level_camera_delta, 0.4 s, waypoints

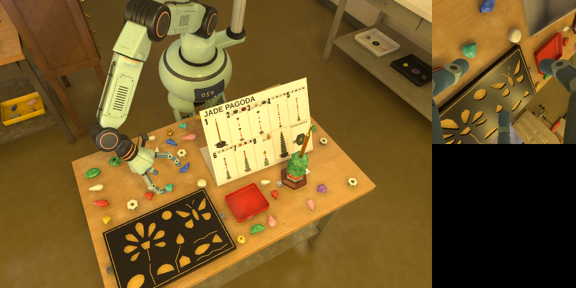R -187 900 555, 56 83 -2, 71 -48 -52, 100, tips 0 -58 146, 50 29 147, -50 29 146. Base. Camera 1029, -1 79 61, 100 2 0

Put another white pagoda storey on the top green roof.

R348560489508539492500t500501500i500500500m500500500
